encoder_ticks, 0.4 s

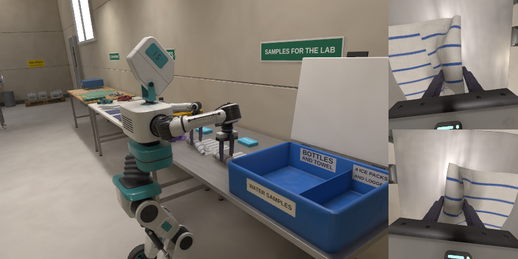R joints 104 35 -114 99 -76 76 -30, 448 -165 37, -9 0 -100, 100 -2 -9, 57. L joints 79 41 -79 97 -94 97 -36, 458 195 42, -8 1 -100, -100 2 8, 56. Torso joints 300. Base. Camera -485 -1424 687, 48 83 -28, 85 -52 -7
3228,2447,755,3171,1178,2909,1706,57,2947,2514,1144,3156,978,3155,1643,56,300,0,0,2048

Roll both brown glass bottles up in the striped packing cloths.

3189,2358,770,2931,1348,3066,1548,52,3018,2414,1082,2927,1140,3261,1546,50,298,0,0,2048
